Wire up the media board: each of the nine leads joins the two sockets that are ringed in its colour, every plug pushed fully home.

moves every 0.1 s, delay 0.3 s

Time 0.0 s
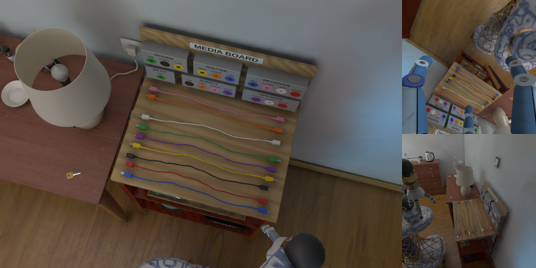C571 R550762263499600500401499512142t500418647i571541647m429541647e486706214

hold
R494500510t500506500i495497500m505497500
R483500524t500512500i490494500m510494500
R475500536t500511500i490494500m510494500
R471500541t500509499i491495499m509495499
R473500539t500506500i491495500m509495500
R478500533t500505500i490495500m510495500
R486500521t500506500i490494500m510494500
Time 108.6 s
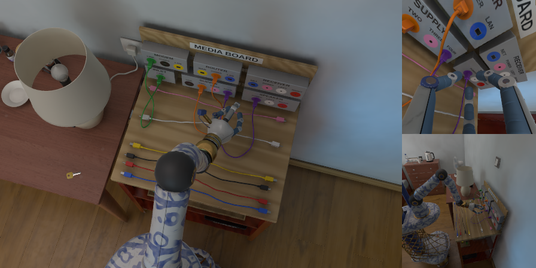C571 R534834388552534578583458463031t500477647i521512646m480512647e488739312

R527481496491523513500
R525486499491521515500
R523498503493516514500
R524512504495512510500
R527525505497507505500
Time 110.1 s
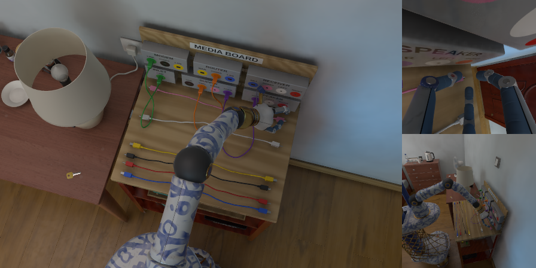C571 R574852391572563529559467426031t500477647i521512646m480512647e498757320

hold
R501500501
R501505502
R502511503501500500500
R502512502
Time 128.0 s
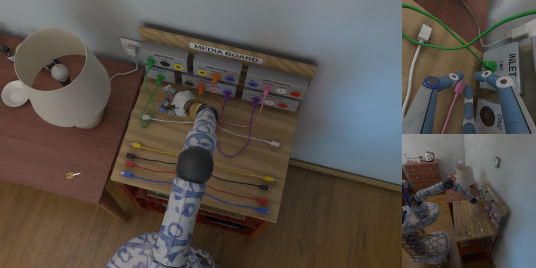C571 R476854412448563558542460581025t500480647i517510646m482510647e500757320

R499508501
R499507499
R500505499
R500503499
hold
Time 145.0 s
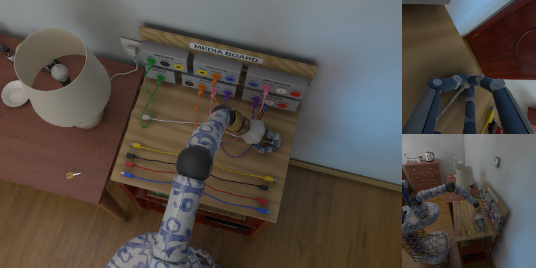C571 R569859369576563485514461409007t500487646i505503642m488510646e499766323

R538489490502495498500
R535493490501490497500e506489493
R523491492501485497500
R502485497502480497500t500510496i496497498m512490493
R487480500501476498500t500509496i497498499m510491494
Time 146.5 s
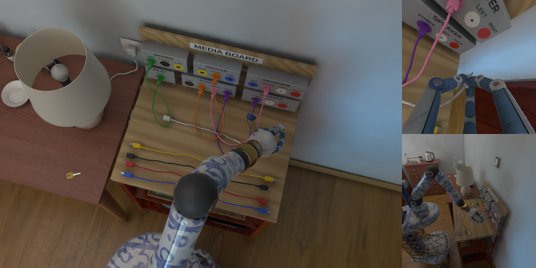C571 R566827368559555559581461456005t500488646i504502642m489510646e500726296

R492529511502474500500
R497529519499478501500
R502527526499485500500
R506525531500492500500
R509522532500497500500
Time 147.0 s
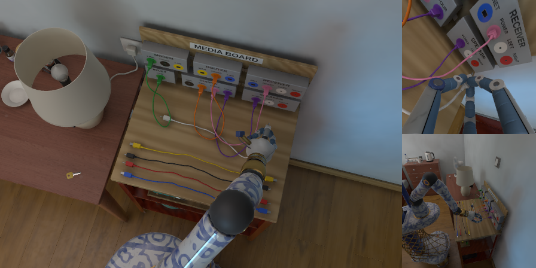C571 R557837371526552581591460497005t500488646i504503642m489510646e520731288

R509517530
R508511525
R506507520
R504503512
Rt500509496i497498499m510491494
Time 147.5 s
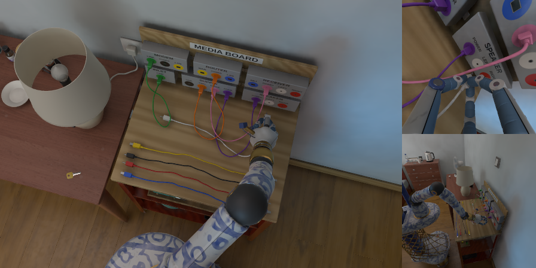C571 R559848385517553583591460507005t500488646i504503642m489510646e530746294

hold
hold
Ri497498498m511491494
hold
R500499501501500500500
R500500504503501499500
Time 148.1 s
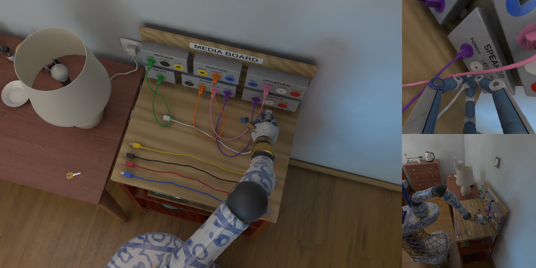C571 R561850390517553583591460507006t500488646i504503642m488510646e530750297

R500500505505501499500
R500500506505501499500
R501500506504501499500
R502501507502501499500
R502500507
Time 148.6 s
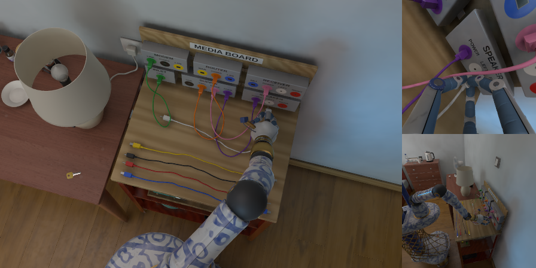C571 R561850392518550585591459505006t500488646i504503642m489510647e530751298

R502499506
R501500505
R501500505t500510495i496497497m512490492
R501500506t500511494i495496496m514489491
Rt500513494i494496496m515488490
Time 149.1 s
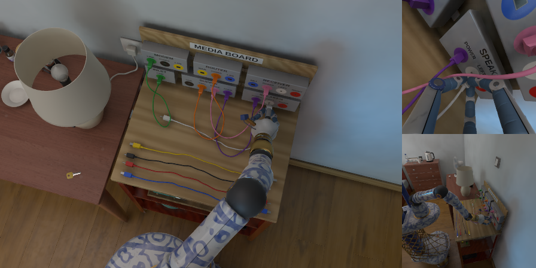C571 R562850395520546586590457502006t500488646i504503642m488510647e530754300

Rt500513493i493496496m515487490
hold
hold
R500501503
R501501504
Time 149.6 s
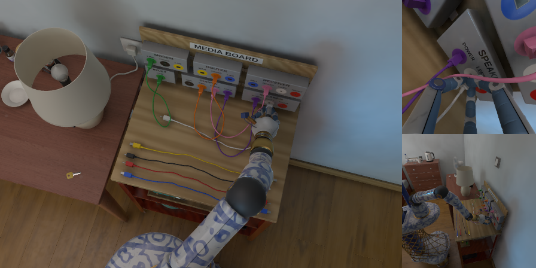C571 R562850397520546586590457502003t500488646i502501641m490511646e530754300

R501501505
R501501507
R501501507
R501501505
hold
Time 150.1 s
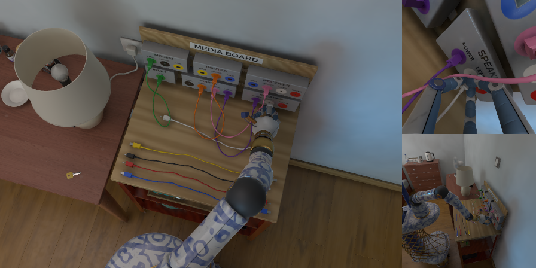C571 R563850397520546586590457502003t500488646i502501641m490510646e530755301

hold
R500501504
hold
Ri495497497m515488491
R500500501t500508496i499500500m510491494
R500499499t500499499i509505504m500496498
R500499499t500492500i515508505m494500500
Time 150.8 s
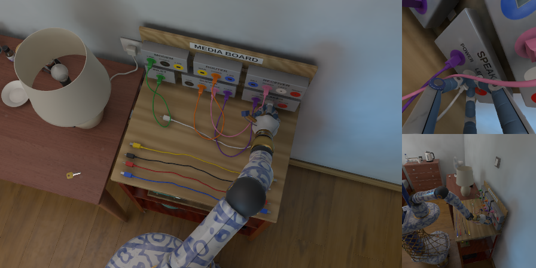C571 R563850398520546586590457502003t500488646i502501641m490510646e530756301

R500499499t500492501i516509506m492500501
R499500496t500493501i510506503m492500501
R499500494501500499500t500495501m496500501
R498501492502501498500i501501500m499500500
R498502491503501498500t500498500
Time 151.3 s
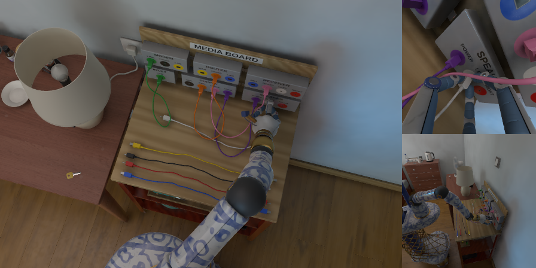C571 R563850398520546586590457502021t500481646i516509646m484510646e530755301

R498502491503501498500
R498502491502501498500t500500499
R499502494t500501500
hold
Rt500502500
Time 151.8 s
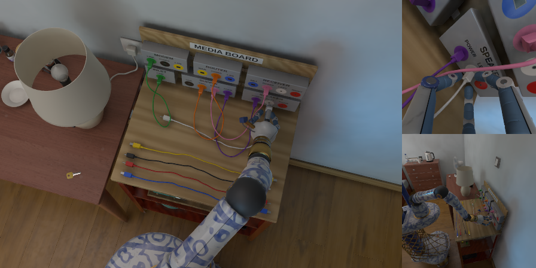C571 R562850393522542588589455499027t500477647i518510647m482510646e530754300

hold
Rt500503500i498498500m502499500
R499501501t500505500i496497500m504498500
Ri496497500m504498500
R499501501t500505500i495498500m504498500
Rt500505500i495498500m504498500
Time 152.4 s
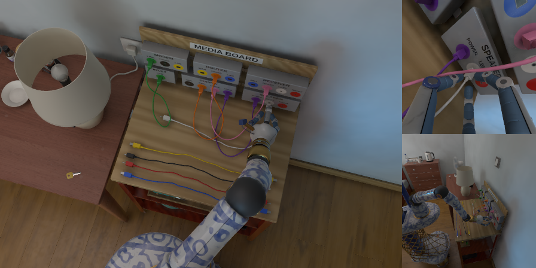C571 R562851392523542588589454499024t500480647i517510647m482510646e530754300

R500500501t500505500i495498500m504498500
R501500502t500505500i496497500m504498500
R501499504t500501499i498499499m501499499
R501498505t500504498i494496497m506497497
R502498506t500506497i493496496m508496496
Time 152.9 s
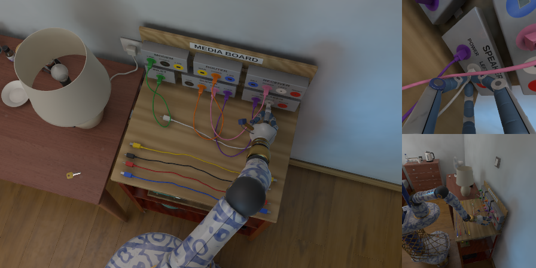C571 R561851393523542588589454499009t500488647i510506647m488507647e530755301

R502499507
R502498509
R502499511
R503499512
R503499514
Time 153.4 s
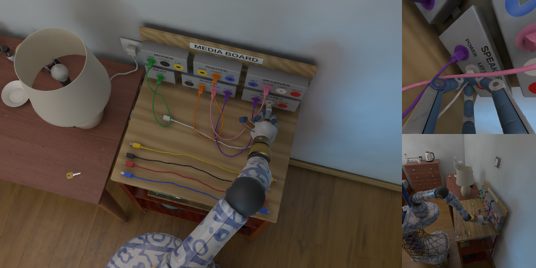C571 R562851394523542588589454499004t500490646i506504645m489506646e530755301

R504500515
R504500514
R504500514
hold
hold
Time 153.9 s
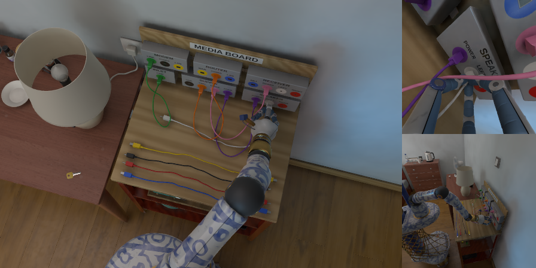C571 R563850396523543588589454499004t500489646i505504644m489506646e530756302

R502501509t500505499i498498499m507497497
R501501504t500499500i504501501m502500499
R500501500t500493501i510505502m496503500
R499500497t500491501i512506502m494504501
R498499495t500491501m493505501
R498497493t500496501m496503501
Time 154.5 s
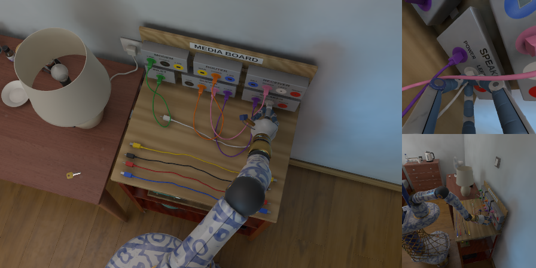C571 R562850396523542588589454499005t500489646i506504645m489506646e530756302

R498493492t500499500
R498490490
R497488487
R496488485
R495490484
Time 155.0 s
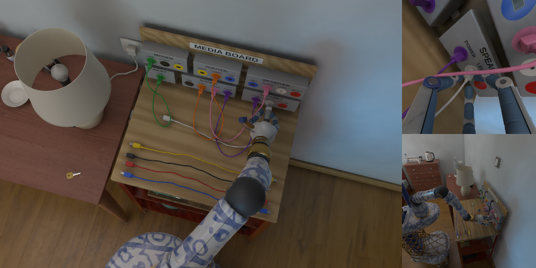C571 R562849393523542588589454499025t500479647i517510647m482510647e530754300

R495492484
R497495490
hold
hold
R499492482505493498500e508497488
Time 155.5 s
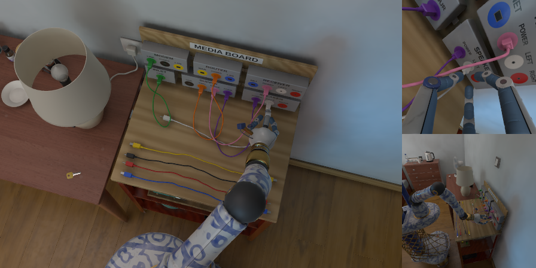C571 R560843385523542588589454499025t500480647i517510647m482510647e529746295

R497482464511486496500e517495474
R492473456514481496500
R484469460514479497500
R472468470513477498500
R461470482511477499500
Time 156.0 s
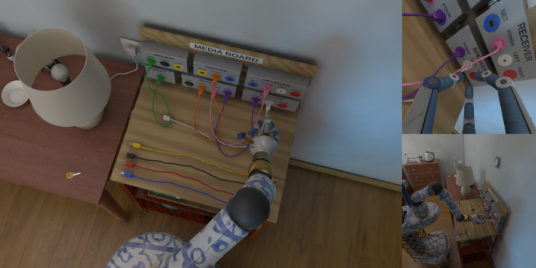C571 R559839377516535593587451503025t500480647i518510647m482510647e532744290

R453474495507477500500
R448480505504477500500
R446485513500477499500
R445488518497477498500
R444491521493477497500
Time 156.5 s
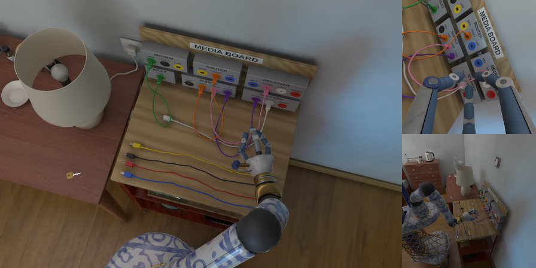C571 R542823364480516597580446526025t500480647i518510647m482510647e535739279

R445495522490477495500
R448498523488478492500
R451501523487479490500
R455507522486481489500
R460515522486482487500
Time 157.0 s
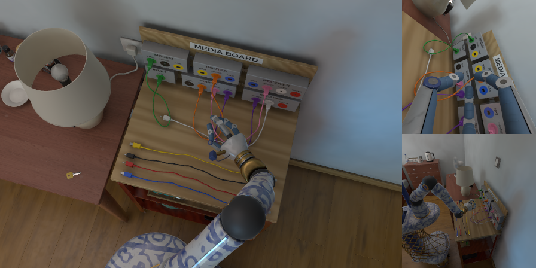C571 R512818373444525579560447560025t500480647i518510647m482510647e525734286

R471526520487483487500
R482536518490486488500
R493542517493491491500
R499544515496495494500
R502541512
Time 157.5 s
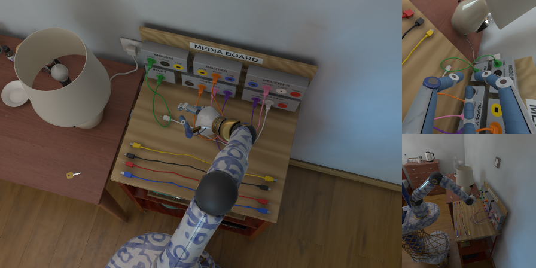C571 R489825384429554546524456587025t500480647i518510647m482510647e511736300

R503536510
R503528508500500500500
R502521506e506519507
R501511503
hold
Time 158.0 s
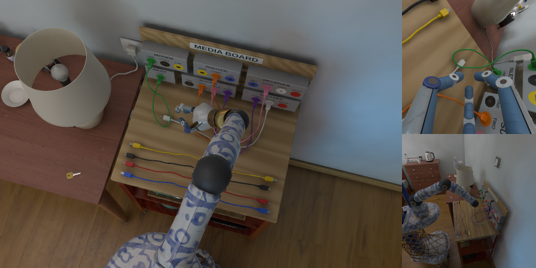C571 R488847391431563535511461592025t500480647i518510647m482510647e510753313

hold
hold
hold
hold
R500499500
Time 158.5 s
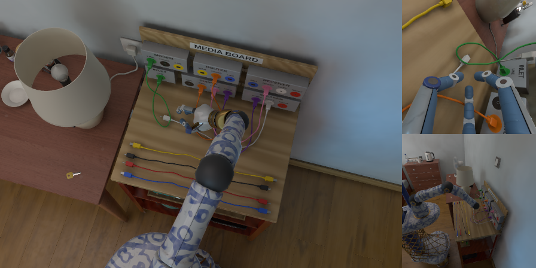C571 R488853392431563535511461592025t500480647i518510647m482510647e511758315

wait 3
R494502507t500505500i495498500m505497500
R488504513
R485506517t500503500i498499500m503498500
R486507517t500504498i495497497m506497497
R487509515t500501500i499499500m501499500
R488511514t500505498i493496497m507496497
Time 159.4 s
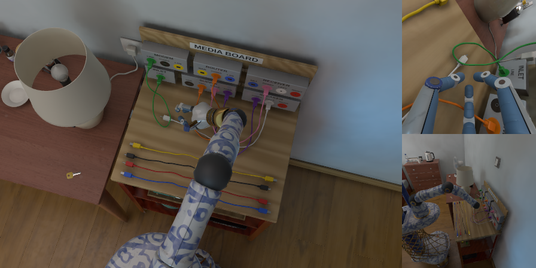C571 R486854395430563535511461592018t500483647i515509647m485509647e510760317

R487510512t500509496i489493494m511493494
R485508511t500499501i501500501m498501501
R480505509i505503503
R477501508m494504503
R474500506
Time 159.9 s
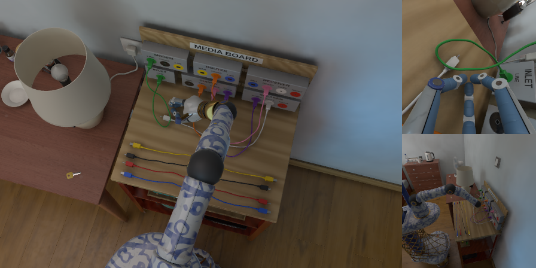C571 R479858403430563534511461592003t500490644i508505644m493504644e505767321

R475500506
R477500506e492501503
R481500506
R489500503
hold
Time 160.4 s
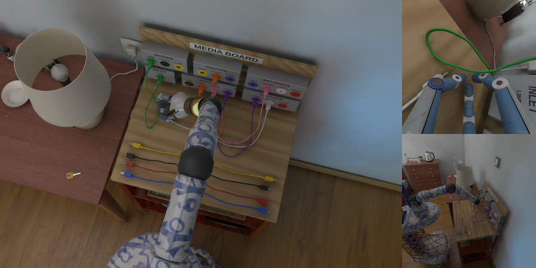C571 R467860407431563535511461592013t500486647i512507647m487507647e499769324

hold
hold
hold
R511495494t500497500i502501500m498501500
R521491487t500495500i505502500m496503500
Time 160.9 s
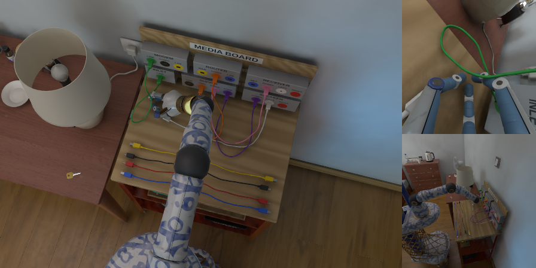C571 R461860409431563535511461592013t500486647i512507647m487507647e497769325

R523489482501500500500
R518491479t500497500i503502500m497502500
R509492474500499500500
R502494471
R499496473500498500500
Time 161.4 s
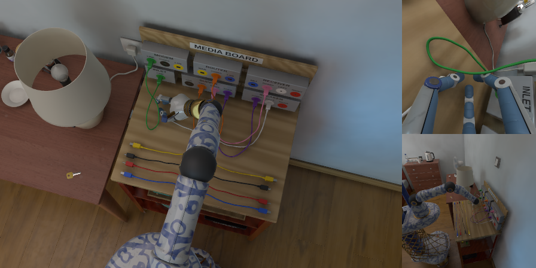C571 R468857404431563535511461591021t500481647i516509646m485509647e501764322

R499497478
R499498487e505493494
hold
hold
hold
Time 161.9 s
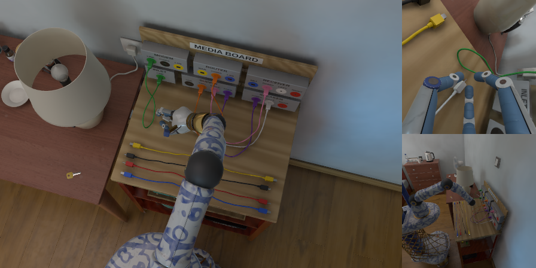C571 R470854390430563535510460591023t500480647i517510647m483510647e505754316

R507504504499502500500
R512507509498504500500
R510510509
R504510505500502500500
R501510502
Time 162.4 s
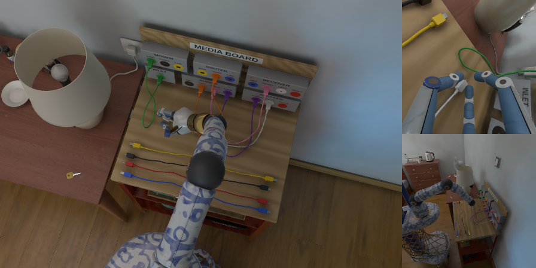C571 R472855391431563535511461591024t500480647i517510647m483510647e506754316

R500508501
R499507501
R499505500
R500503500
hold
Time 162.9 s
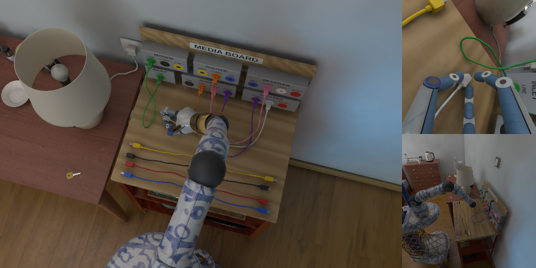C571 R474860393432563536513462591024t500480647i517510647m483510647e507759318

hold
Rt500505500i496497500m504497500
hold
Rt500501500i499499500m501499500
R500500500t500504498i494497497m506496497
Rt500507497i491495495m510494495
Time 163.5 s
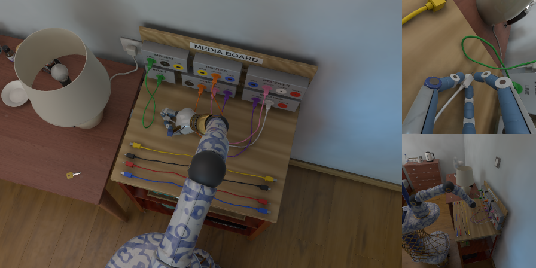C571 R474861393432563536513462591019t500483646i515509647m485509647e507760318

Rt500507497
Rt500505498i496498498m506495497
R500500500m504494497
Rt500506497i499499499m505492496
Rt500508496i497498498m507491495
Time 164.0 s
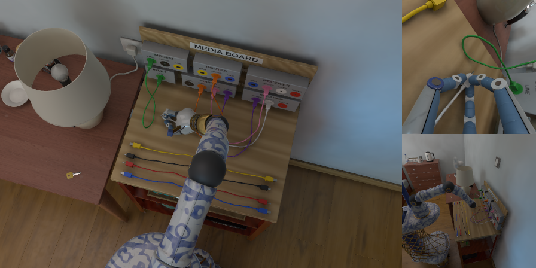C571 R474862393432563537513462591008t500486646i507504643m489509646e507760318

R500500500i496498498m508491494
Ri497498499
Rm508491494
hold
hold
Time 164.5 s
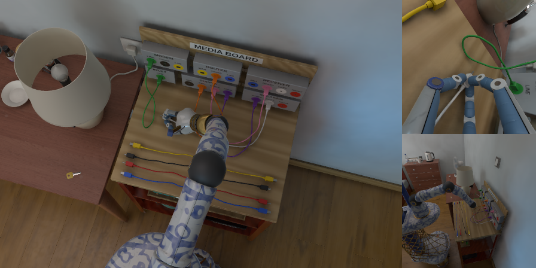C571 R474862393432563537513462591007t500486646i505503642m488508646e507760318

R500501499
Rm508490494
hold
Rt500509496i497497498m510489493
Rt500510495i495496497m512488492
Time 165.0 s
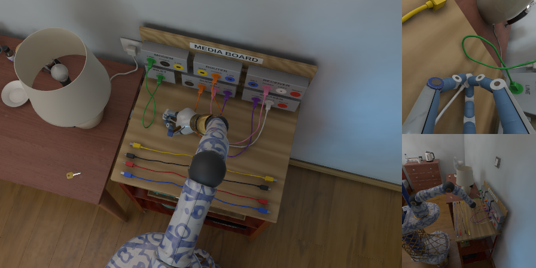C571 R474862393432563537513461591007t500486646i505503642m488508646e507760318

R499499500t500512494i494495496m513487491
R499490500
R500479499i494496496
R500470494500498500500i496497497m513487491
R500467486500496501500
R500476471499492502500e505478485
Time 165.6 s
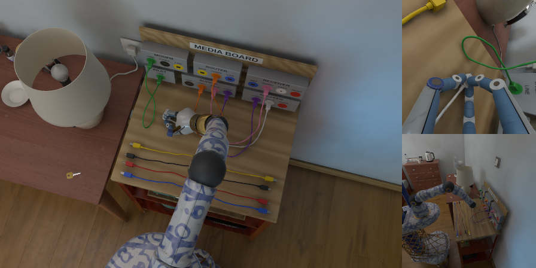C571 R473860393432563537513462591006t500486646i504502641m488507646e507759318

R501487456499488503500
R506495447499487503500i496498498m513486491
R511499443499489502500
R518500442500493501500
R526500443500496501500e519486478
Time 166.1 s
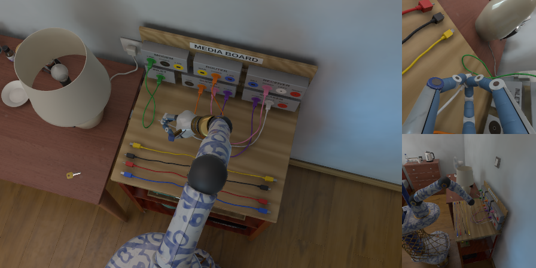C571 R473848381427562529505462592006t500486646i504502641m488507646e508747311

R530500444e521489477
R533501446500499503500i497499498m513485490
R538501451501499508500
R545502457503499514500
R552503463505499520500
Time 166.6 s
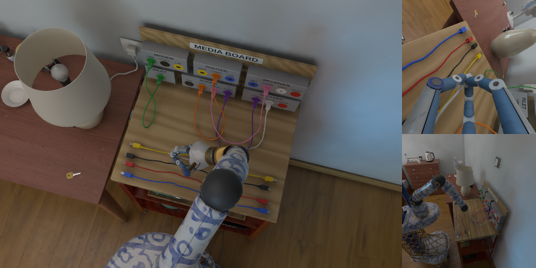C571 R484847351423560521496462592006t500486646i503502641m487507646e516739300

R555503467506500523500e553549480
R554501472506502523500t499513493i498499499e547551477
R550497480505505520500e537545477
R542491496501512513500
R535485511498519506500
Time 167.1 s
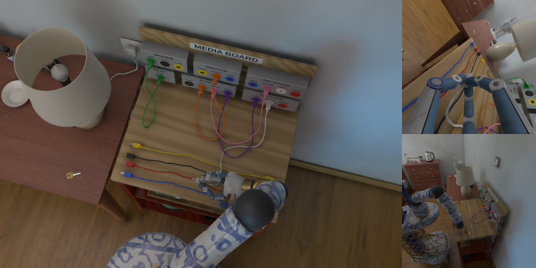C571 R508847330410536524507456590006t500486646i503502641m487507646e537752291

R530482523496524500500t499513494i499500500m513484489
R529481529494526497500
R528481533493527496500
R528482534492528496500
R527483534492528495500
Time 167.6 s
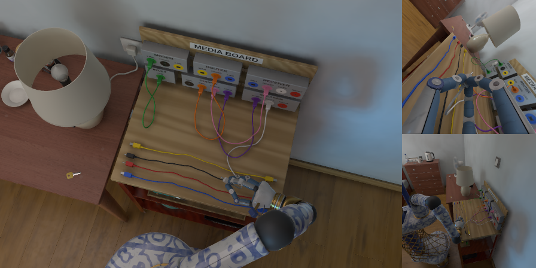C571 R529841331414519548537458583006t500486646i504502641m487507646e547759281

R526483536493528495500
R525484537493528495500
R525485537493528496500e477473500
R524485538493528495500t499512493i500500501
R523486539492528495500
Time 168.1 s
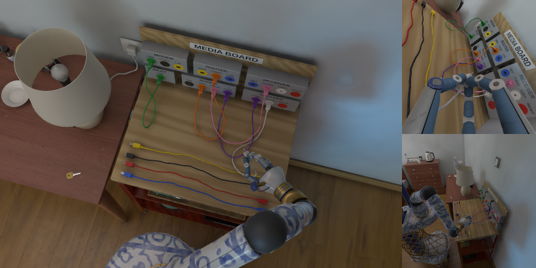C571 R545832350448533579570464561006t500486646i504502641m487507646e538743279

R522487541492528495500
R521488542493527495500
R519491541494524496500
R514494539494520497500
R510498532496513498500
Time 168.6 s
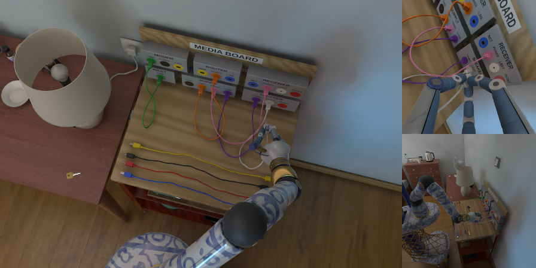C571 R559825370494547588589463526006t500486646i504502642m487507646e525732282

R506499524498507499500t499512494i500499499m512485490
R503500513t499512494
R501500505t499510495i502501501m511488492
Rt499508496i504502502m509490494
Rt499509496m510489493
